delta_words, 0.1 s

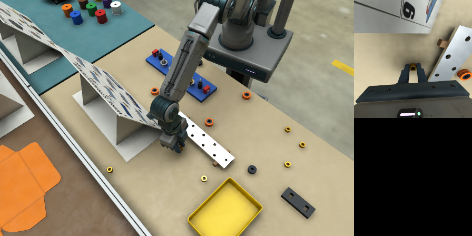R -28 867 443, 17 98 -9, 49 -1 87, 19. Base. Camera 883, -4 83 55, 100 4 0

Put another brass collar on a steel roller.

R right 0 close 18 B500500500
